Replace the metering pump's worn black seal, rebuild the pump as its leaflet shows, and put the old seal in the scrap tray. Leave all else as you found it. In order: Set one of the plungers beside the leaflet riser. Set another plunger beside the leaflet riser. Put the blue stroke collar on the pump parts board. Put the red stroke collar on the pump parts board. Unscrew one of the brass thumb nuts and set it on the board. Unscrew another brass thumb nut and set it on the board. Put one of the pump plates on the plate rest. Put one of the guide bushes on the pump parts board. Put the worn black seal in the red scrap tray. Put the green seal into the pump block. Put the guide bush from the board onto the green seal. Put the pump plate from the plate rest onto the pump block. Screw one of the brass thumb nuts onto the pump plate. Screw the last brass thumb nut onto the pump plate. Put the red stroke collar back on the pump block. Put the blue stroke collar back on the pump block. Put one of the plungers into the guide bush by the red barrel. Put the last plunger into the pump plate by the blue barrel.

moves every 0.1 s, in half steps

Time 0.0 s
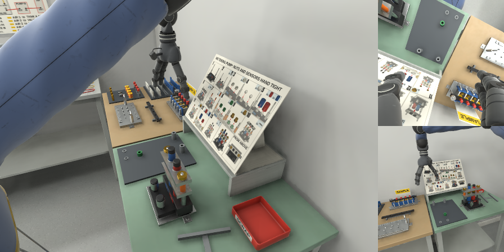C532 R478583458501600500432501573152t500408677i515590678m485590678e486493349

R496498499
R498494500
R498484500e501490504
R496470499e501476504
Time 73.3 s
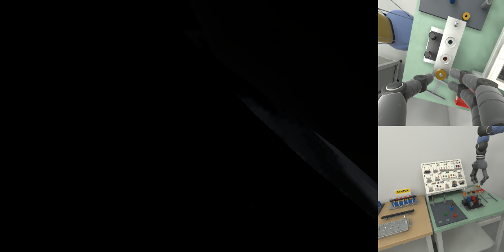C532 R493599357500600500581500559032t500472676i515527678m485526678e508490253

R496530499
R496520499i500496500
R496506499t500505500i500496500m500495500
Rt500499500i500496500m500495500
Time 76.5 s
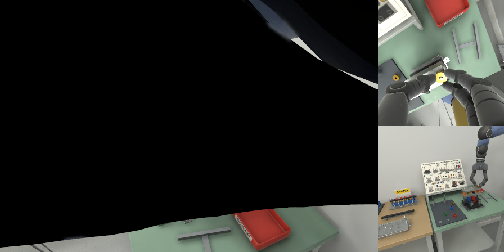C532 R492603357499600500492500400014t500479676i515516677m485514677e508488254

R498498500500406498500
R498498500500408498500e500500502
R500498500500408500500
R500498500500406500500e498498498
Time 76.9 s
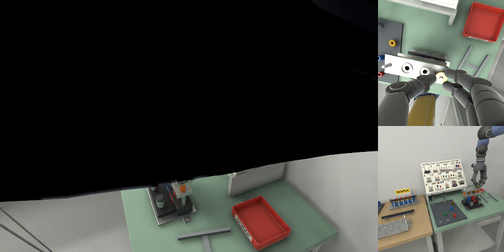C532 R492603357499600500560501420014t500479676i515516677m485514677e508487254

R500498500500406498500
R498498500500406498500e498498498
R498500502500406500500t500515494i500488495m500489495
R498498502500414500500t500507498i500495498m500495498e500500498
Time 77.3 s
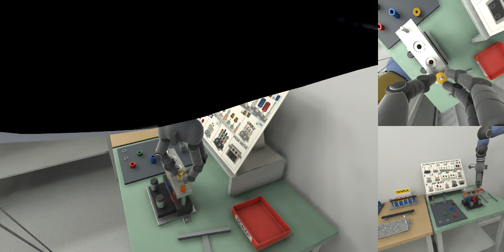C532 R492603357499600500596500471014t500479676i515516677m485514677e507485255

R498498502502426498500t500499500i500501500m500501500
R498500502500452498500t500498500i500502500m500502500
R498498502500482500500t500497500i500503500m500502500
Rt500497500i500503500m500503500
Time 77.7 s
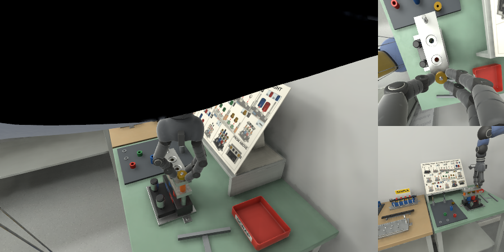C532 R493603357499600500600501508020t500475676i515519677m485517678e507485255

Rt500497500i500503500m500503500
hold
R496496499500528500500t500501500e498502498
R496492499500564500500i500503500m500505500
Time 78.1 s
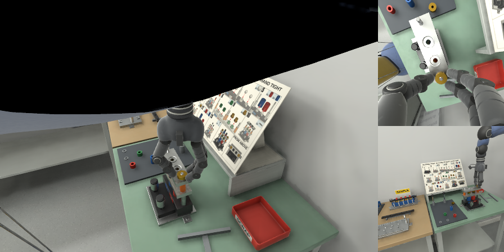C532 R492603357499600500600501492024t500474676i515521677m485520678e507485255

R498492500498584500500t500501500e501508494
R498496500498590500500m500504500e501506496
R498498502500592500500t500499500m500502500
R496496501500592500500i500501500e501510492
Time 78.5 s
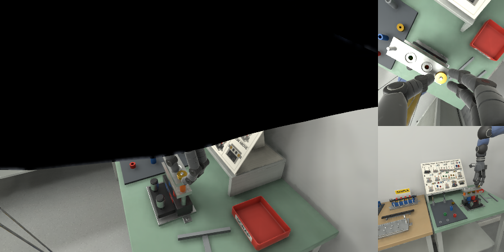C532 R493602357499600500571501430028t500474676i515524677m485524678e507486254

R496496499498592500500m500501500
R496498499498590500500e503510496
R496498501500590500500
R498496502500592500500e499508492
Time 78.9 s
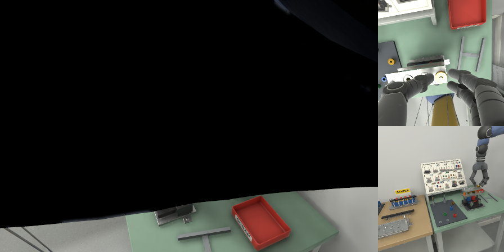C532 R492602357500600500509500400029t500474676i515525678m485525678e508487254

R498496500500592500500
R496496499500592500500e499508492
R496498499498590500500
R498498502498590500500
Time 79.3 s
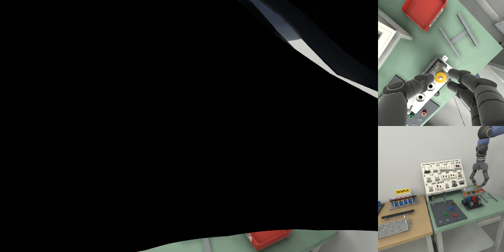C532 R492602357500600500450500414029t500474676i515525678m485525678e508488254

R498498502500592500500e501508496
R496498499500592500500
R496496499498590500500
R496498499498590500500e503510496
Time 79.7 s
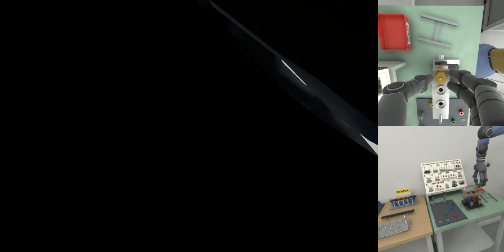C532 R492602357500600500403500475029t500474676i515525678m485525678e508489254

R498498502500592500500e499504494
R498496502500592500500
R496496499500592500500e501508494
R496498499500590502500
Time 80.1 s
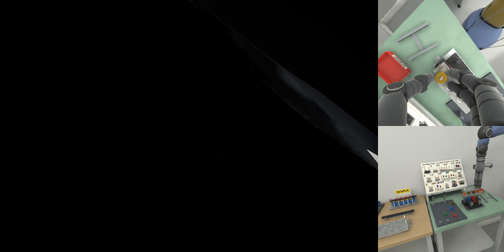C532 R493602357500600500410500544029t500474676i515525678m485525678e508489254

R498496500500590502500e499508492
R498498500498592500500
R496498501498592500500
R496500501500592500500e501510494
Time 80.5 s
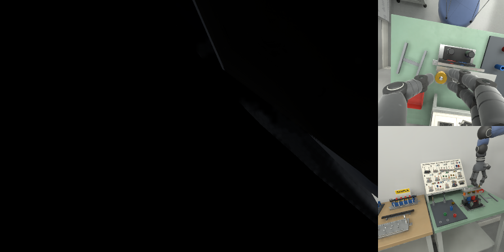C532 R492602357500600500453500588029t500474676i515525678m485525678e509491254

R498502500500592500500m500499500
R498500500500590500500t500504500i500496500m500495500e501510494
R496498499500586500500
R496496499500560500500m500495500
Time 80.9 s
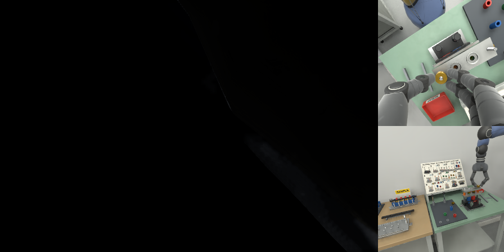C532 R493603357500600500525500597023t500476676i515522678m485521678e509492254

R496498499500526500500t500499500i500496500m500495500
Rm500495500
Ri500496500m500495500
Ri500496501m500500499
Ri500496500
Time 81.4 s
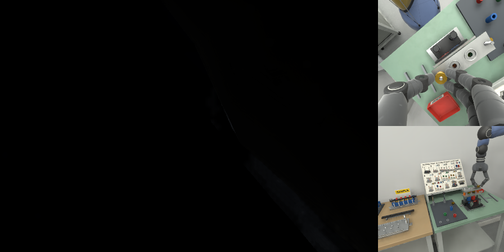C532 R493603357500600500531500595020t500475676i515518678m485518678e509492254

R496498499500488500500t500503499i500499499m500497499
R496496499500454500500t500507498i500496498m500492498e496494497
R498496500500424500500
R496496501500412500500
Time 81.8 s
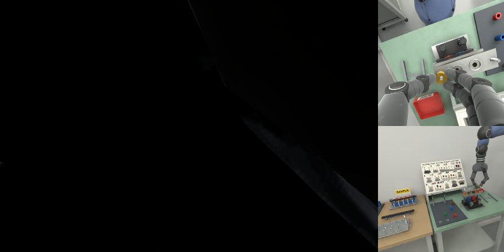C532 R493603357500600500490500600017t500478676i515517678m485516678e509491254

R496498501500408500500t500506498i500494498e501502496
R496498499500408498500t500507498m500493498
R496496499500408498500t500509497i500493497m500492497e499500494
R496498499500408500500t500510497i500492497m500491497
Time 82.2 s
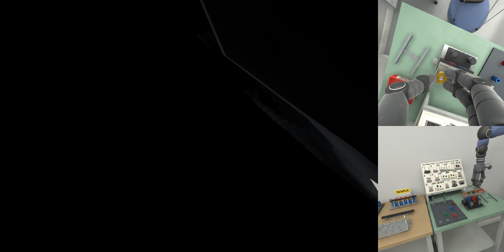C532 R493603357500600500428500569016t500478676i515516677m485515678e509490254

R496498499500410500500t500510496m500490496e499500496
R496498499502410500500i500492497
R496498499502408500500e497500491
R496498499500408498500
